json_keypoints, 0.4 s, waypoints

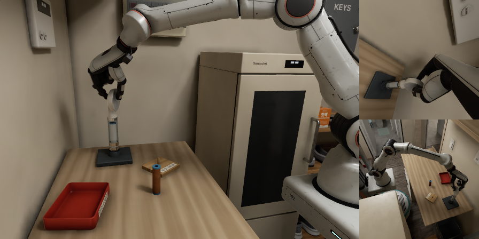R 698 -433 257, -13 -44 -89, 94 -33 2, 12, tips 21 43 176, 22 88 178, 9 64 89, -15 60 79, -31 59 72. Base. Camera 653 449 419, -22 -93 -28, -97 23 3
{"arm": {"points": [713.3, -381.1, 364.4, 682.5, -428.0, 257.1, 712.6, -438.5, 257.8], "thumb": [20.8, 42.8, 176.2], "index": [22.2, 87.7, 178.4], "middle": [9.5, 64.3, 88.7], "ring": [-14.6, 60.5, 79.4], "little": [-31.2, 59.0, 72.0]}, "base": [0.0, 0.0, 0.000]}

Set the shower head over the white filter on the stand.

{"arm": {"points": [716.4, -383.7, 366.3, 684.0, -428.0, 258.3, 715.1, -438.9, 258.5], "thumb": [20.6, 41.7, 176.2], "index": [21.9, 88.8, 178.4], "middle": [9.4, 64.4, 88.6], "ring": [-15.0, 60.9, 78.8], "little": [-30.5, 58.5, 72.6]}, "base": [0.0, 0.1, 0.000]}
